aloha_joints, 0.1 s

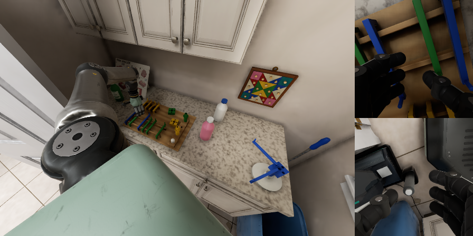R joints 12 29 -122 48 4 -17 27, 60 -326 559, -1 0 -100, 0 100 0, 40, tips 0 -30 145, 23 28 146, 0 28 146, -23 28 146. L joints 91 77 -125 55 -68 20 -25, 351 719 1014, -10 -6 -99, 11 99 -7, 22, tips 0 21 144, 23 -19 146, 0 -19 146, -23 -19 146. Torso joints 940. Base. Head 45 48. Camera 109 58 1665, 47 47 -75, 70 -71 0
[1.582, 1.338, -2.177, 0.959, -1.185, 0.350, -0.444, 0.17, 0.000, 0.021, 0.144, 0.023, -0.019, 0.146, 0.000, -0.019, 0.146, -0.023, -0.019, 0.146, 0.205, 0.510, -2.136, 0.839, 0.076, -0.296, 0.465, 0.32, 0.000, -0.030, 0.145, 0.023, 0.028, 0.146, 0.000, 0.028, 0.146, -0.023, 0.028, 0.146, 0.940, 0.000, 0.000, 0.000, 0.780, 0.838]

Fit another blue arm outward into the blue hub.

[1.531, 1.386, -2.157, 0.873, -1.181, 0.413, -0.341, 0.17, 0.000, 0.020, 0.144, 0.023, -0.019, 0.146, 0.000, -0.018, 0.146, -0.023, -0.019, 0.146, 0.205, 0.509, -2.136, 0.838, 0.075, -0.295, 0.465, 0.32, 0.000, -0.030, 0.145, 0.023, 0.028, 0.146, 0.000, 0.028, 0.146, -0.023, 0.028, 0.146, 0.940, 0.000, 0.000, 0.000, 0.778, 0.838]
